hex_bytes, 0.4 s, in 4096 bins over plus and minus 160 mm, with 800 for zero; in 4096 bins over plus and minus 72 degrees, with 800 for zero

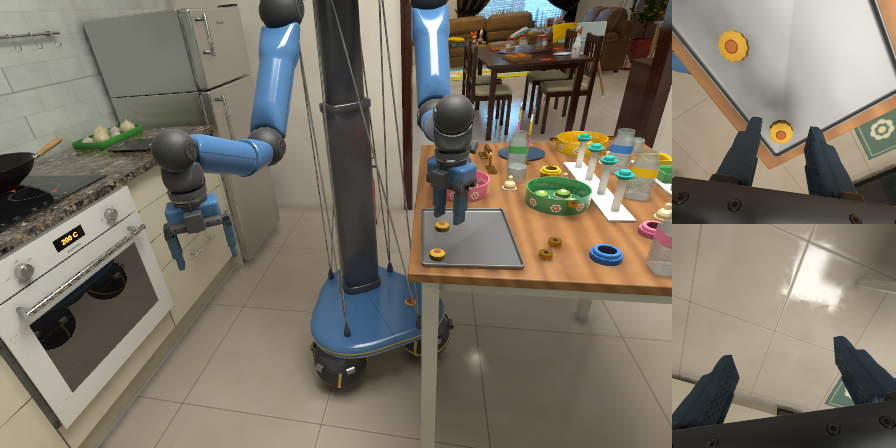R -305 406 658, 0 100 0, 95 0 31, 94. L 212 420 765, 0 100 -1, 58 -1 -81, 43. Base. Camera 519, -5 48 88, 99 10 0

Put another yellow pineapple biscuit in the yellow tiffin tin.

80080080080080080000064B83DA098067FB7FB8A0800800800
